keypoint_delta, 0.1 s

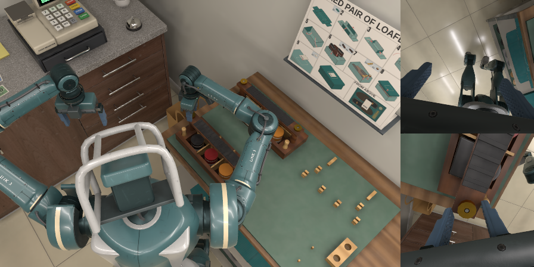R -38 1091 815, 0 100 0, -30 0 -95, 45. L -374 910 647, 0 100 0, 100 0 1, 110. Base. Camera 1254, 0 83 55, 100 0 0

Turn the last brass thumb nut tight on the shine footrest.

R499465490509500532489500469 L500500500
